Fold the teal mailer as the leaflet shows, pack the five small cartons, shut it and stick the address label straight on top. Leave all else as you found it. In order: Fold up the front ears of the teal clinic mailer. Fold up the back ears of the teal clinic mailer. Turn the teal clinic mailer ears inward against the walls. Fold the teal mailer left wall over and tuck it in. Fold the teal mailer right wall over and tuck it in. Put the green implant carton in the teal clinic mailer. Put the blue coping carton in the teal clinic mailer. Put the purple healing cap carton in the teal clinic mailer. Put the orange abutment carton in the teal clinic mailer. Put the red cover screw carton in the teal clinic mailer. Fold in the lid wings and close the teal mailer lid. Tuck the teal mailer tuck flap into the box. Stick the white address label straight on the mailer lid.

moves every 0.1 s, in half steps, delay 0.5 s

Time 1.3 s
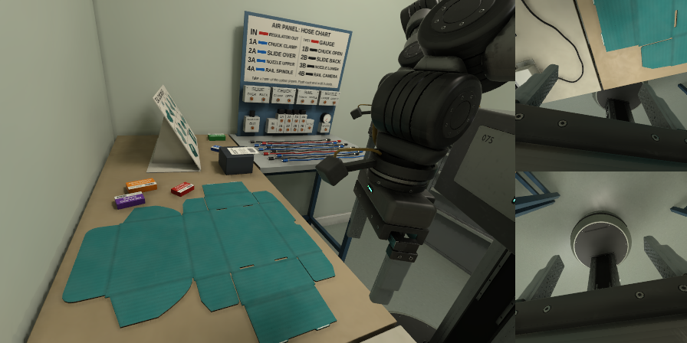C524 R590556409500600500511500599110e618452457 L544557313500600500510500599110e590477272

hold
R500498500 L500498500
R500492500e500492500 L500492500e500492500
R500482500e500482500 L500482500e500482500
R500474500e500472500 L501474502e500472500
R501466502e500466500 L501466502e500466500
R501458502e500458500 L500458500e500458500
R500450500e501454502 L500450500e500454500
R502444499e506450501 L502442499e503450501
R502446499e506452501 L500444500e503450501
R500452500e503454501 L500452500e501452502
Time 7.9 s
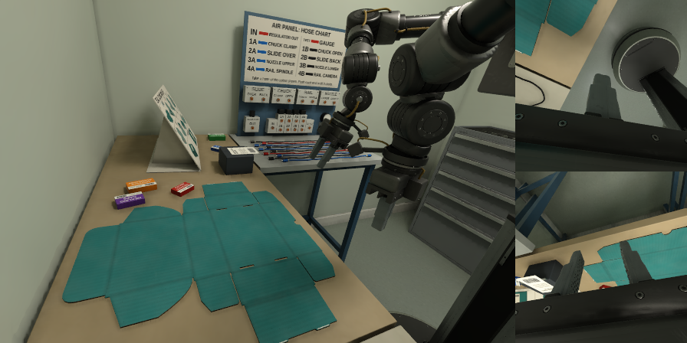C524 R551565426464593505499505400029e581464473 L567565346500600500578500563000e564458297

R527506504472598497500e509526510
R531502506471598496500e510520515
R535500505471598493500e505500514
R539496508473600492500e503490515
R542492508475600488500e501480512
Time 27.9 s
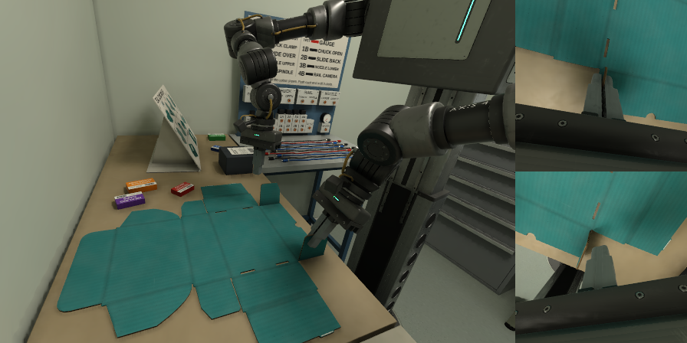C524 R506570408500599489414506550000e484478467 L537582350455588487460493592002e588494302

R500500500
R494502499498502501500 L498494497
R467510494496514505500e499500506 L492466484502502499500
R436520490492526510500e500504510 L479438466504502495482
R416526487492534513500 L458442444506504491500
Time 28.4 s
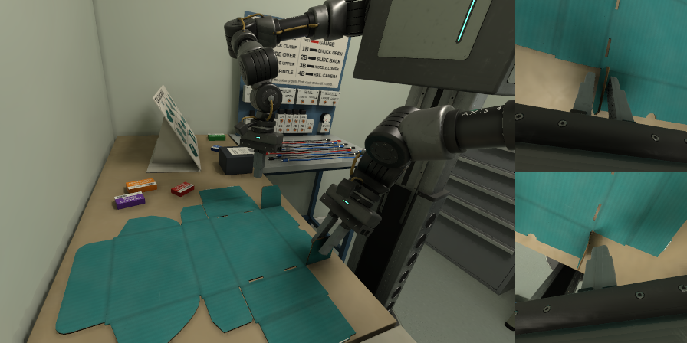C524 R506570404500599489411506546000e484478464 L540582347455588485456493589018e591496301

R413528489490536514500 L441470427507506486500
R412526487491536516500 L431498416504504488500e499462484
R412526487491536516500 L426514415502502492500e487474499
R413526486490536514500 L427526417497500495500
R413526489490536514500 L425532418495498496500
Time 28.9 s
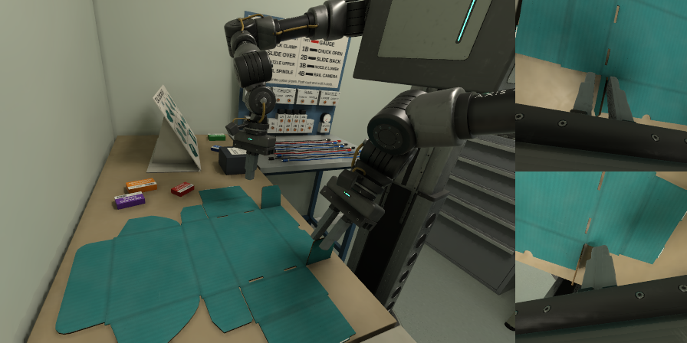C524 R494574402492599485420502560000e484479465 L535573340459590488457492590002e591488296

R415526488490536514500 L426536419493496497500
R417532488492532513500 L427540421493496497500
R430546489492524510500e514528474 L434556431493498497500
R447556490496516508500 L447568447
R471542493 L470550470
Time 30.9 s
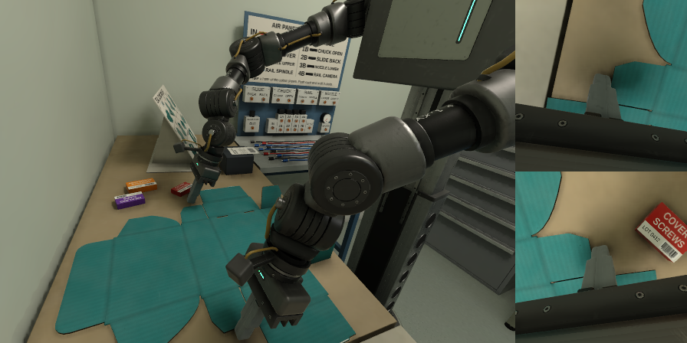C524 R458593398466593484456500590000e490493460 L502593306466593484457500590000e577493313

R507502486 L493500512
R505498487 L496498508
R504490488 L496490505e497486495
R505480487 L494478506
R507470486 L493468512
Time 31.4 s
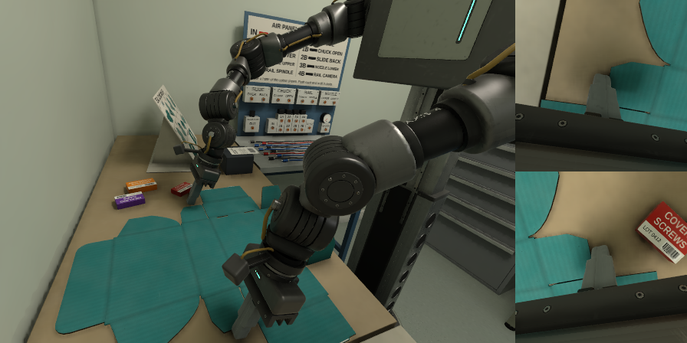C524 R459593397466593485457499590000e491493459 L501593308466593484457500590000e576494315

R510464483 L494464516
R512460478 L490462521
R512462478 L491464523
R507478486 L495478513
R500498500e496492505 L500496500
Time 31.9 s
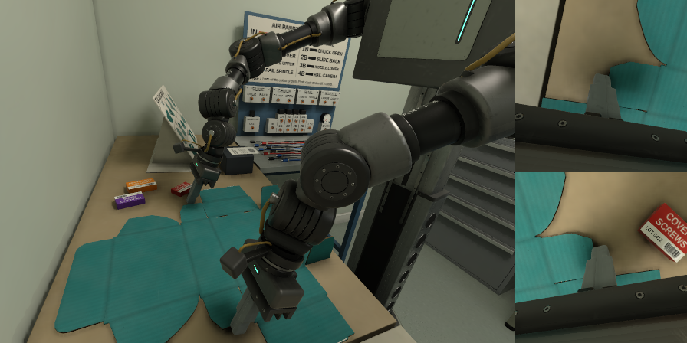C524 R459590396466593485457498590000e490492459 L501590308467593483456501590000e575491314

R493522514 L507522486
R488536522 L510540476
R492544517 L509546482
R496540508 L504540492
R504526495 L499524506
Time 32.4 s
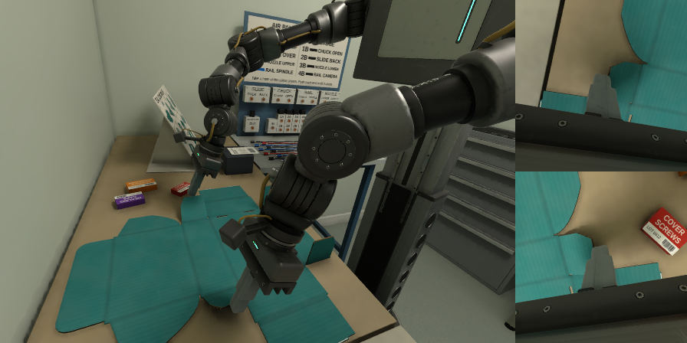C524 R460584394466593485457499590000e488488459 L500584310466593483457501590000e575487311

R506512491 L497510509
L493490512504502502500
L493474514511504505500
L485456527518508509500e516472463
L479446543522510512500e513468462
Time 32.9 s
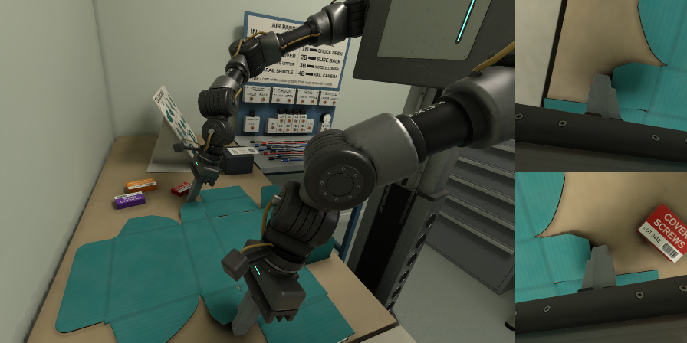C524 R459593397466593484457500590000e490493459 L501593308466593484457500590000e576493314

L471448561519510511500
L465460577514508507500
R503500493 L463488578
R501500494 L467512566499500498500
R503500493 L475532553
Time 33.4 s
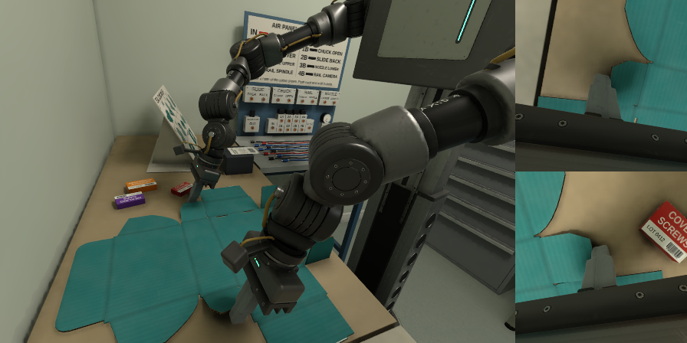C524 R459593397466593485457499590000e491493459 L499586312461592494460490591000e578489309

R506500491 L480538545496498498500
R506500491 L487540531496498498500
R504498492 L491536518496498498500
R503486491493498497500 L495528511
R505472487489496495500 L497516507
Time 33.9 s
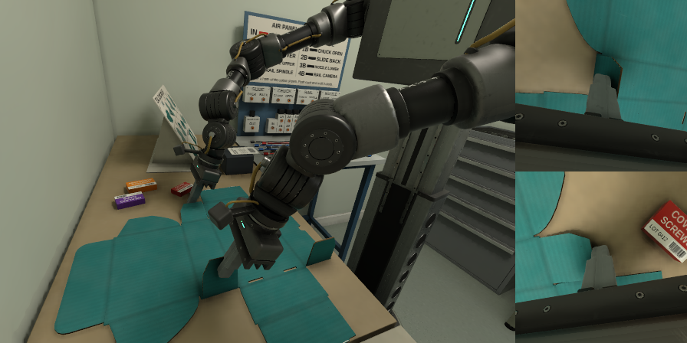C524 R459593395466593484457500590000e491493458 L491584328459591499463484592000e573490316

R510456476483492492500e483474528 L499508503
R519446461479490490500e484472526
R527448440481492489500e491478504
R536462428487494492500e500490476
R536490425e511504449
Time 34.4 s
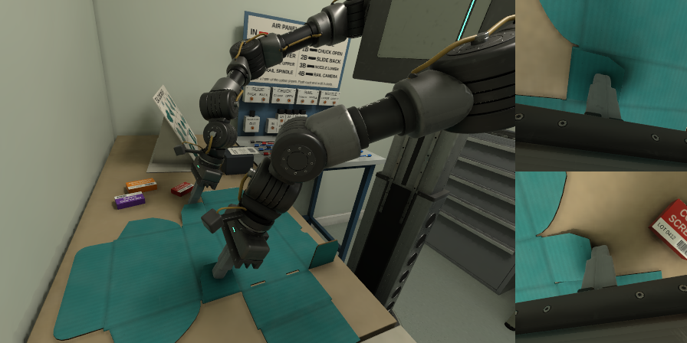C524 R460591393468593481456503590000e490493459 L489591333461592497462487591000e569495327

R532514433500500500500e521514438
R526532446504502502500 L501504502500500500500
R520540458504502502500
R514542471504502502500
R511538481504502502500
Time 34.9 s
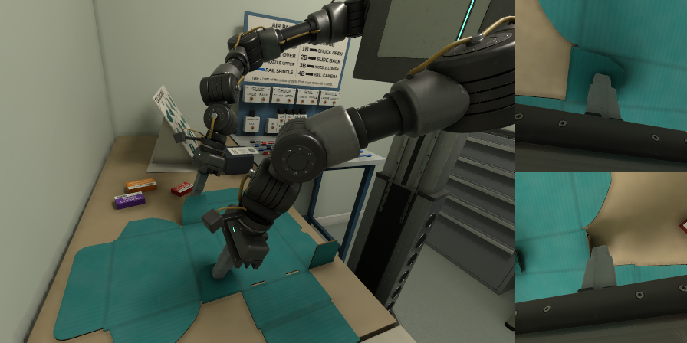C524 R467581378475591468451517586000e489488458 L489591333460592497462487592000e569495328

R506528491
R502518496
R499508498
R497498502 L502498499
R491462516 L506462491e506470459
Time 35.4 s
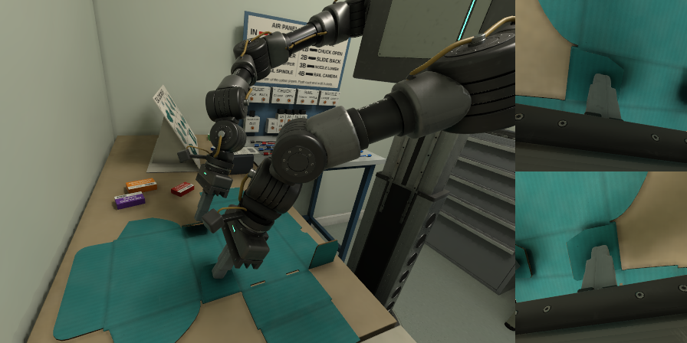C524 R471589370473592471453514587000e496494444 L489591333460592496462487592000e569495327

R484422530499498498500e456450549 L511422481503502501540e515444425
R477398545500500500500e449434564 L526400470501504502540e529432403
R476404550502500499540e457436558 L546408471498508501540e542440404
R481440537505502497540 L573440497495518503528e553460411
R490478517509502492540 L593472527492526506500e561480423
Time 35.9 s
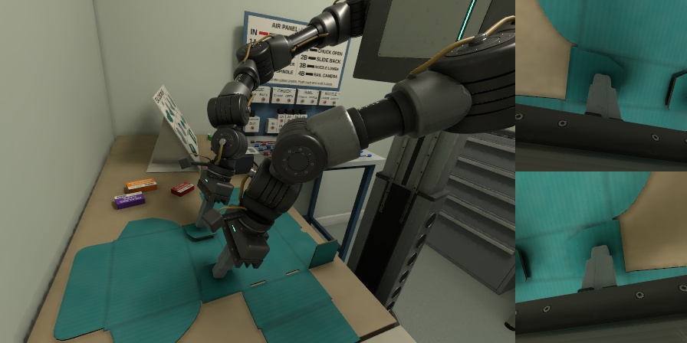C524 R471587371473592471453513587000e496495445 L489587332460592497462487592000e569493325

R497506502511504488540 L602498547491526508500e562502439
R493508497511504488531 L603504549491518511500e561514451
R494510499511504488500 L602510547491498516500e559532465
R497508502512502489500 L603514546493478522500e553546479
R499506503507502493500 L601514543493462526500
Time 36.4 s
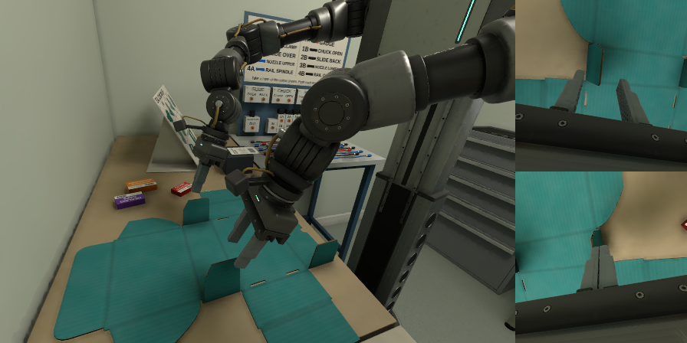C524 R467572379476594475454512588022e488483454 L505572332457590498475490596046e580482303

L598514538492460524500
L564508524495472518500
L526504509
L502500499
hold
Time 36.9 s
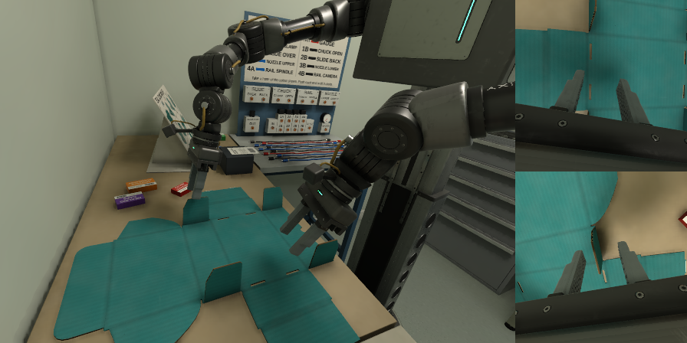C524 R466574379484597483457509590045e490482446 L530574343444582486465492593046e593490295

L500500500
R501512497501500494500 L512510504499498503500e494496502
R500536490504498485500 L532528512500498507500e479482505
R502550484504498478500 L543540514498498508500
R502544484504498481500 L541536506498500508500
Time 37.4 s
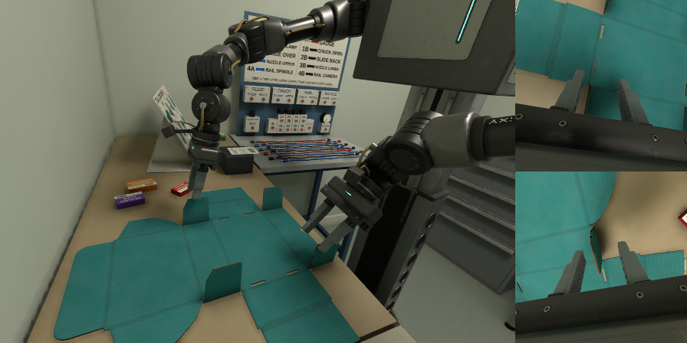C524 R466575379484597483457509590045e490482446 L535575345441578480457491590046e597496296

R499526488502498489460 L527524501497500507460
R499512496502498496460 L512508499498500504460
R500502500500500500460 L505504504500500500460
R501498502500500500465 L501500502500500500460
L500500500500500500473
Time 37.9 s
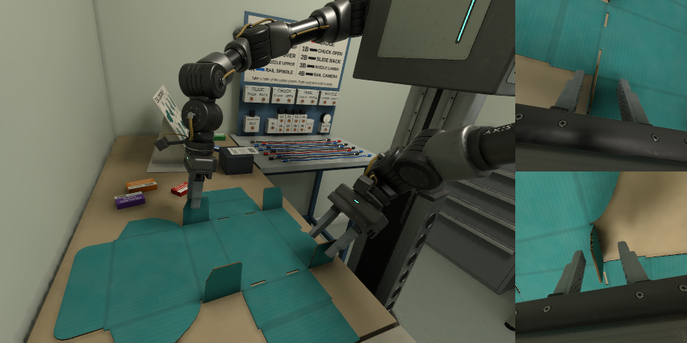C524 R466583377496599485457512590045e496486435 L543582347437575479457490590046e591493299

hold
hold
hold
R501500502499500503500 L499500503502500496500
R504498502499500513500 L495498503505500489500
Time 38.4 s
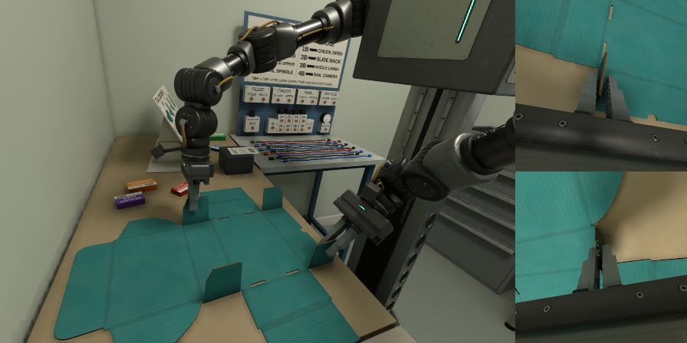C524 R466584376498599485457512589003e499487431 L544583347436574478457490590003e587491301

R508496502497500521500 L491496501509500482500
R513494501495500528500 L489494495512500478500
R514492503495500528500 L487494492512500475500
R514492503494502531500 L483494492513500469500e486510515
R517492503493502536500 L478494493516500463500e456486520
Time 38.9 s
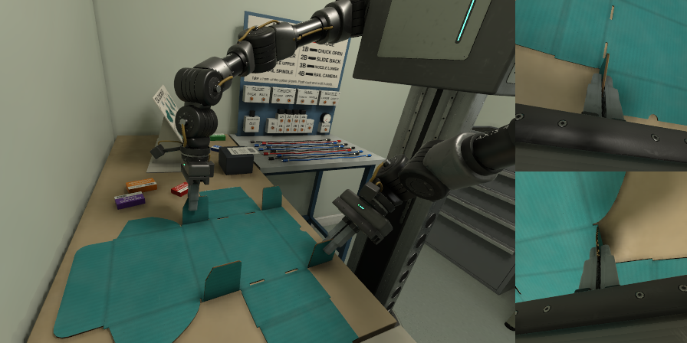C524 R466583376495599486457511590002e497487433 L543583347439576479457490590003e592494299

R521492503492502542500 L476494490518500459500e443468519
R526492502491502544500 L476496490519498456500
R528494503491502544500 L476498490518498459500
R526496502491502540500e514536507 L476500490518498462500
R521498503493502529500e514534507 L480500492513498472500
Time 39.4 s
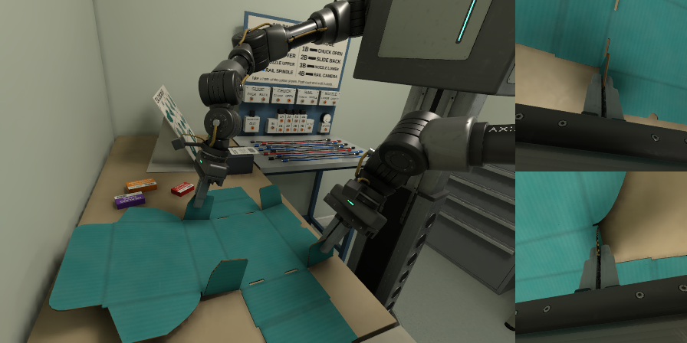C524 R469581377464592482457501591002e493488445 L540581345463592490455492589003e598501299

R514500500496500515500 L486502497505498487500
hold
hold
R506504498501498497500 L494502499
hold
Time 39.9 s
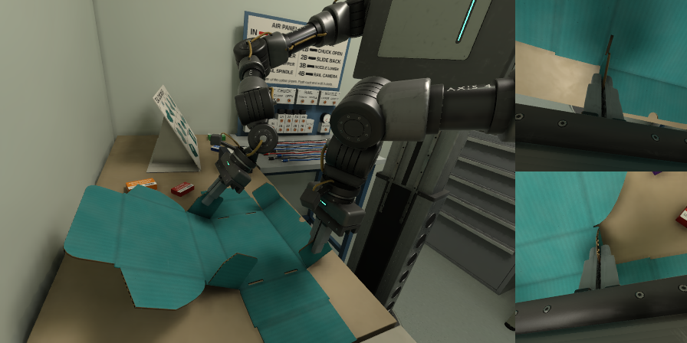C524 R474579378436574479462493592002e495495447 L536580343494600503454494588003e585494305

R509506499502498496500 L492504498
R512510499503498493500e506514508 L489508498
R519514504505500489500e511526512 L481510496497498502500
R529518507506502484500e513532513 L473514492494500502500
R537522509507504478500e517534508 L464520490492500503500
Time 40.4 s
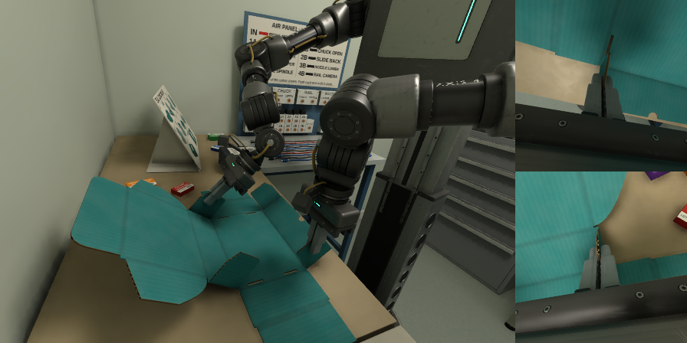C524 R474579378434572479463493593002e495496447 L536580343495600504454495588003e584494305

R542528508507504474500e522538507 L462524490493500504500
R543534507508504473500e524542508 L462528490493500504500
R542538505507504471500 L464532490493502504500
R539544505504506471500 L466536492494502506500
R537546504502506467500 L468540492494502506500
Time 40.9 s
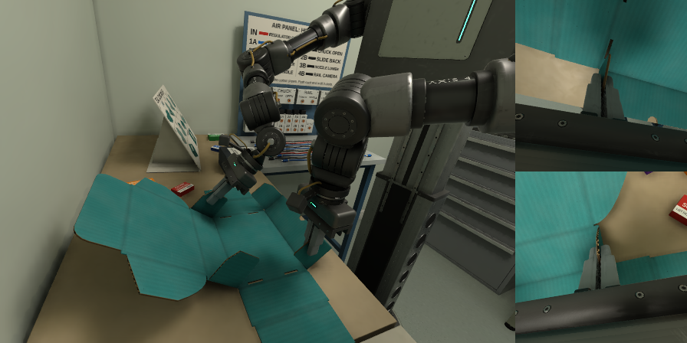C524 R477580381438577485468492594003e498501448 L532581342497600501456498590004e581493308

R533550502502504467500 L471544493496502505500
R527552501499504467500 L475546495498504504500
R521550498498504468500 L479546497498504504500
R516544499497504473500 L482542498497504507500
R508534497493502493500 L487536499
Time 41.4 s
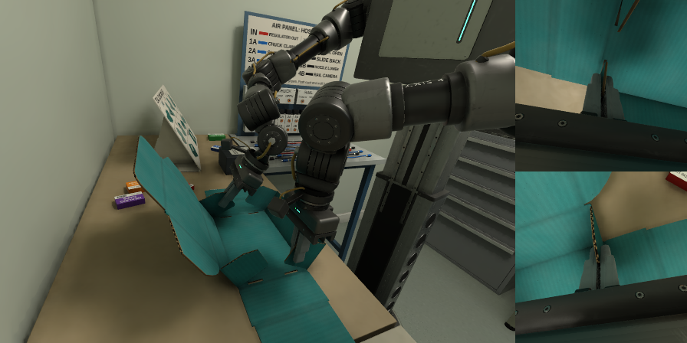C524 R485585383451587492474494596003e503508449 L526585339494600497459500591003e577493313

R500526493488500515500
R496518493486498526500
R496512498489498527500
R497506499495498518500 L498514501
hold
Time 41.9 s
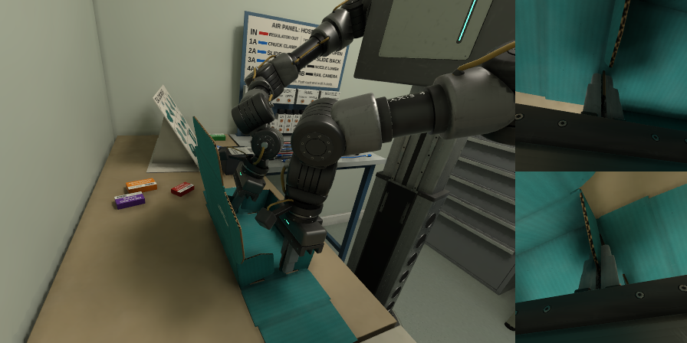C524 R489590384461592493478498597002e505511449 L523590339493600497462500592003e576496316

hold
hold
L500508500499498503500
L501502502499496503520
L501500502
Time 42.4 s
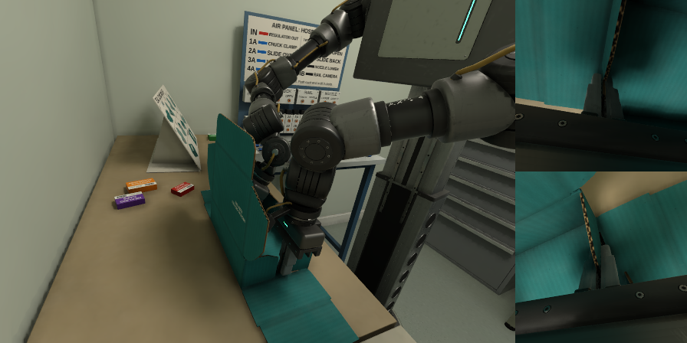C524 R489591383449585487476500597003e505513453 L522591338493600497462500592003e576496316

hold
hold
L499494498498500501500
R498508497496508508500 L504458502497500507500
R498508494496514508500 L510418500495500513500e520462448
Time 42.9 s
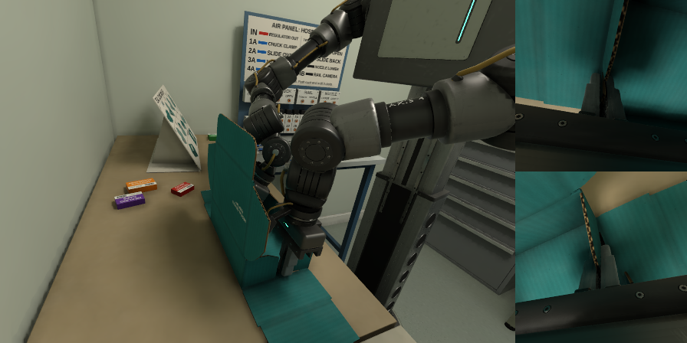C524 R489592383449585487476500597002e505513453 L523591339493600497460500592023e577496316

L513404479499500520500e539454425
L512418451503498522492
R498510497497502507500 L514454418505496521500
L515488398504498517500
L520520390500498507492
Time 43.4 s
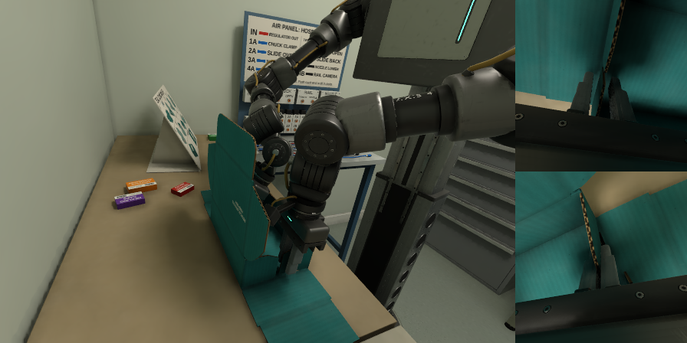C524 R489591383449585489480500598002e506514452 L524583339488599495460500592023e579493311

L525534391494498499500
R497508499 L528544394491496497497e539502476
L528550399491496497500e534504482
L523566417493498497497e523518494
L520578436493500497500e514530507
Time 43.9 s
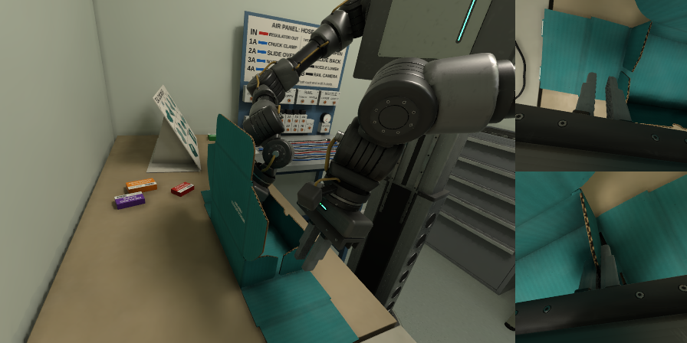C524 R489592382448585490482500598002e507515451 L528574318474596496459493591009e596488293

L511560466
hold
L498504501
hold
hold
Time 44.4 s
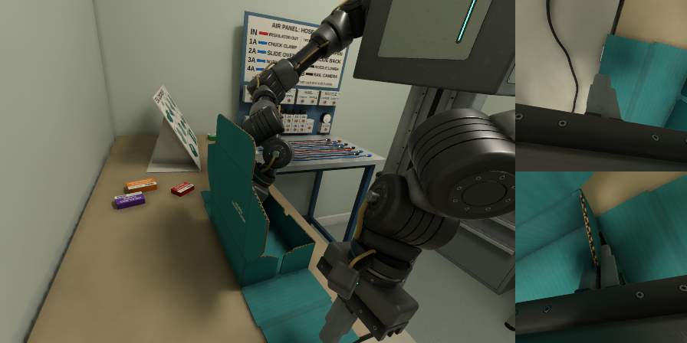C524 R489592382448585490482500598002e507515451 L534588298477597490457499590000e603491290

hold
hold
L497502499
hold
hold
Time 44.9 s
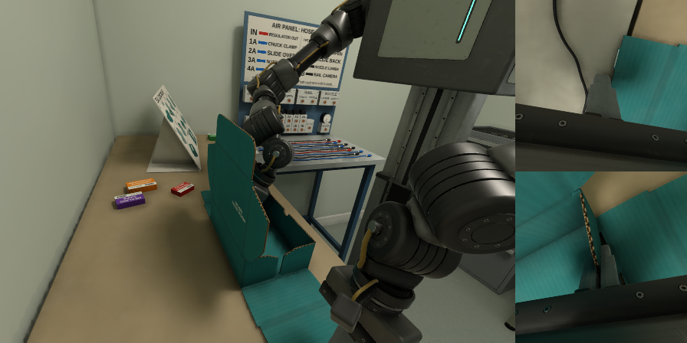C524 R489592382448585490482500598002e507515451 L535591296476597489457500590000e603493291

hold
L494510499
L489518498500502500500
L492518498
L494512499500502500500
L495506503
L494504509
L491504516
L489504519
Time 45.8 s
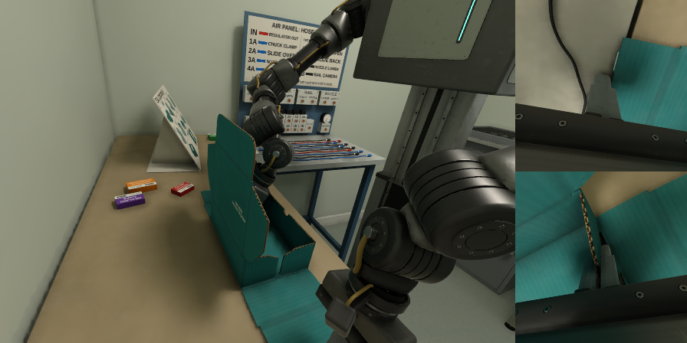C524 R489592382448585490482500598002e507515451 L534593296476597489458500591000e602494292

L490502517
L492500513
L492492513509502503500
L492484513514504507500
L490472514522506512500
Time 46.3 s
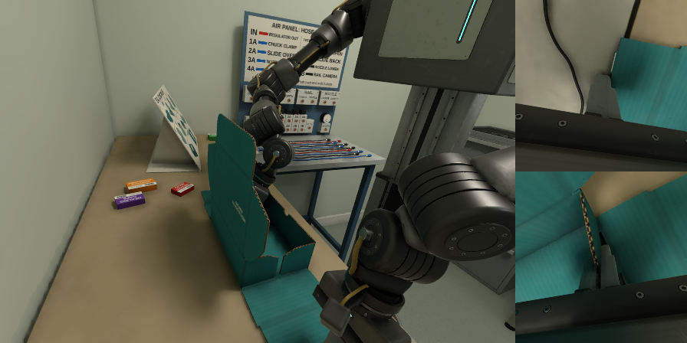C524 R489592382448585490482500598002e507515451 L533594298477596488458501591000e601495293

L491464518529510514500
L485456527537512516500
L480458535541514518500
L475466546542512520500
L473478552538512518500
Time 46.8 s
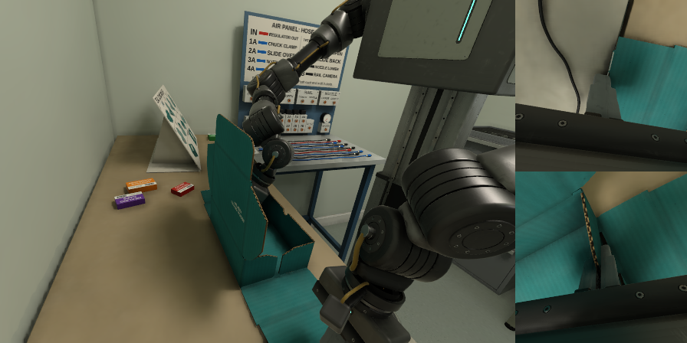C524 R489592383448585491483500598003e507515451 L532591298474596495460494591000e603494291

L475498553528510513500e498514508
L477514552517506508500e487516513
L477494545504500502500
L475458546494498499500
L473444557488498496500
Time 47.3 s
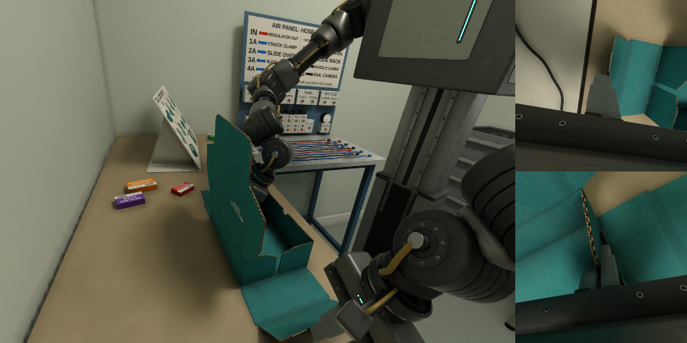C524 R488592383448585492483500599003e507515451 L528581306461587529472459587000e611492287

L471448561483496492520
L470460559482494491500
L471472553479494490540
L473488550478494488500
L476498547478494488532
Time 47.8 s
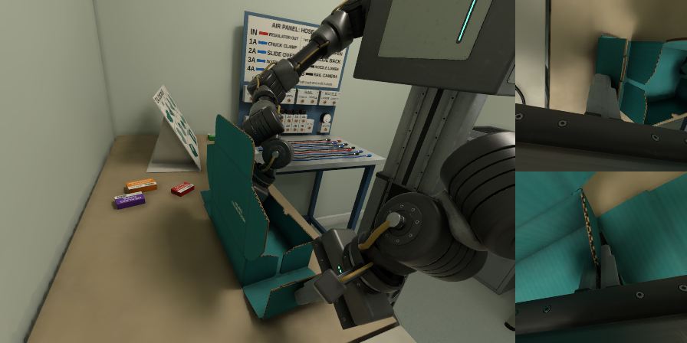C524 R489592383448585491483500598003e507515451 L524576317461587529473459587000e607491288

L478506546478494488500
L481512539476494490500e429494555
L487520531476494490500
L489526519477492491500
L492538510477494501500
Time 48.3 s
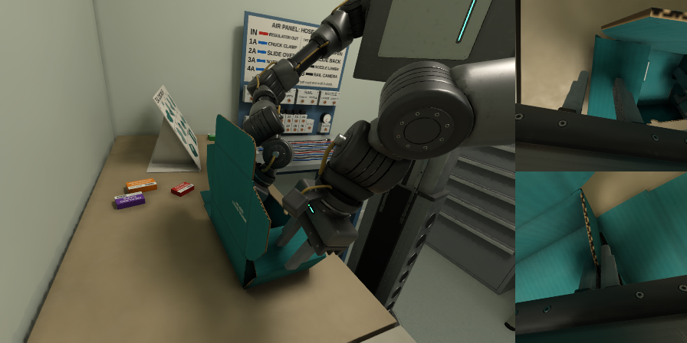C524 R489592382448585491482500598002e507515451 L517570331468594510465479591052e593488295

L491550501477496513500
L494558492481498522500
L495556486485498527500
L498550482488500525500e532532490
L498540479489500519468e523522492
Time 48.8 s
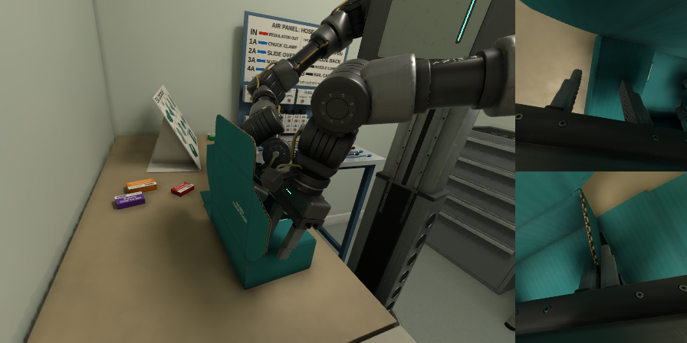C524 R489592382449585491482500598002e507515451 L514575337472596492459496591052e579489307

L498526487493500512500e515512494
L500514490497500507460
L500508490498500501464
hold
hold
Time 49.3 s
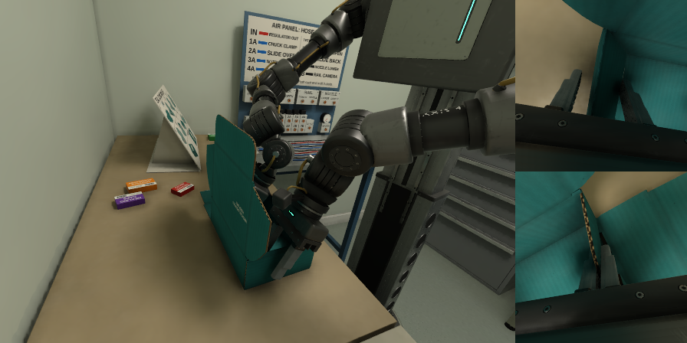C524 R489592382448585491482500598002e507515451 L513588335454586479459500591051e585497307

hold
hold
L501504497496500498500
L501508497495500496500
L501512494492500496500
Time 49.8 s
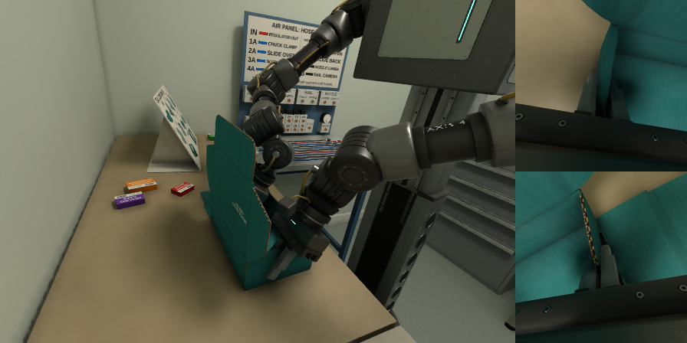C524 R489592382448585491482500598002e507515451 L513589334453586479458500591012e586499307

L503518493491500494500
L503520493492500496500
L502522496
L502526496
L502530496
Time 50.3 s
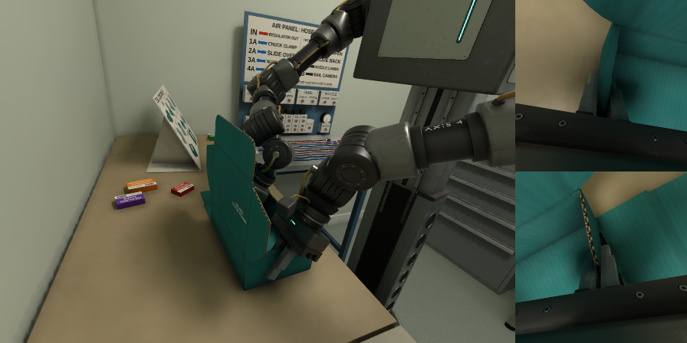C524 R489592382448585491482500598002e507515451 L513589333454585476458503591010e585499308

L502534496
L502536496
L502536496
hold
hold
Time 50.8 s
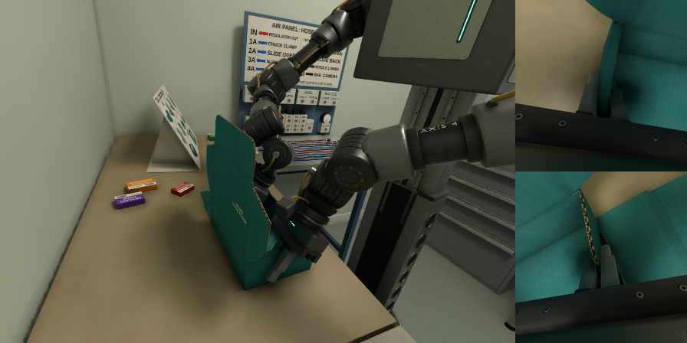C524 R489592382448585491482500598002e507514451 L513590333454585475458504591011e585500309

R498498501499500506500e502508511 L499522498499502503500
R498492504501498502518e506512513 L497516502505502504500
R496490501 L497514502503500505503
R494494499
R496498498499500503500
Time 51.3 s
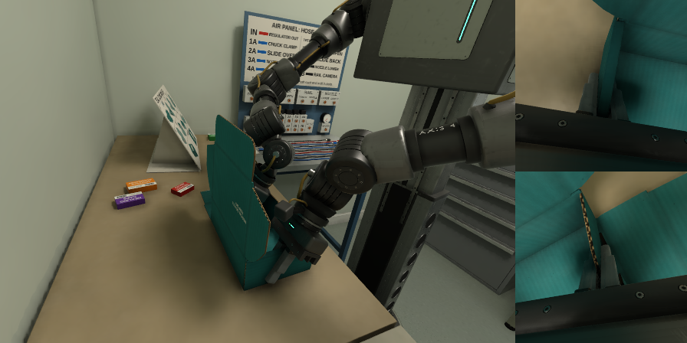C524 R489592382448585491482500598002e507515451 L513591333455586476458503591010e585500309

R497494499499498498500
R502464499499490484500
R506430501497480471500
R506418506488466465500
R509430513478456467492
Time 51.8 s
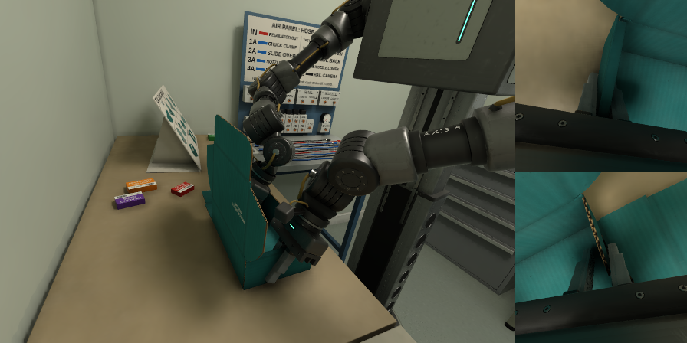C524 R489590383448585491482499598020e508516452 L513591334454587479458500591013e586500308

R500450539475460471500
R486470565479470476500
R469492586489484483494
R460512595499494488500
R457530597508500494497
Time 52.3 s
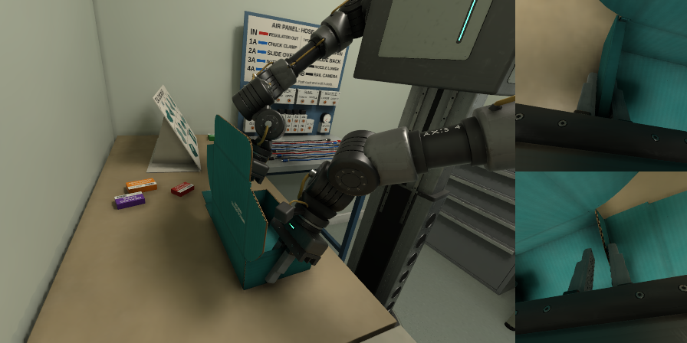C524 R491575385473592472460515590020e503514463 L513591334454587479458500591013e586500308

R454540596514502500500e499484563
R456546595517504503500e501486555
R456548592518506505500
R462562579524508508500
R469572562532510512500
